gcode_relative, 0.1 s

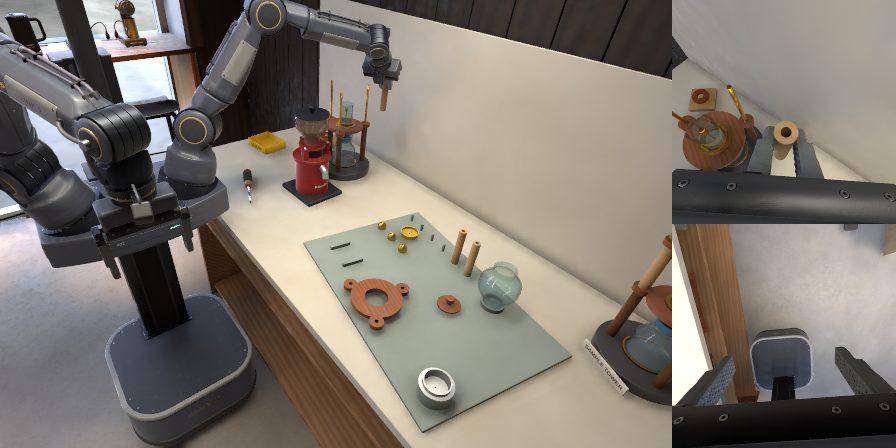R 511 -57 318, 0 0 -100, 0 -100 0, 110. L 141 813 365, -35 59 -72, 86 51 0, 20. Base. Camera 1094 -131 781, -62 50 -60, 60 80 4

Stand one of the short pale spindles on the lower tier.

T2 G91 G1 X-21.3 Y5.6 Z12.7 A-0.2 B-0.1 C3.6 S0.0
